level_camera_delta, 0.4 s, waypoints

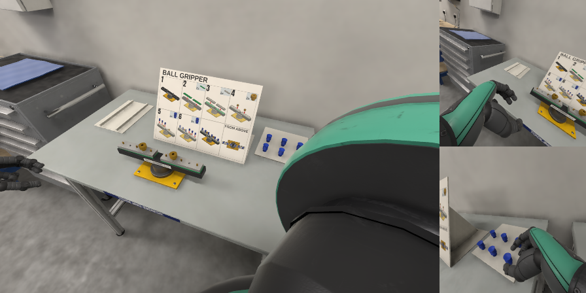R 339 502 489, -75 64 16, 16 -6 98, 18, tips 15 23 125, 15 70 126, 7 43 74, -10 40 66, -22 39 60. L -455 384 283, 66 64 39, 51 0 -86, 40, tips 15 -19 124, 24 -75 125, 7 -74 125, -10 -40 66, -22 -39 59. Base. Head -42 43. Camera 567, 1 70 72, 100 -2 0

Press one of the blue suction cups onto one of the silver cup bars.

R493511508500499500501t500500500i500500500m499500500r500500500l500500500 L500500500500500500501t500500500i500500500m500500500r500500500l500500500 B500500500 E501500
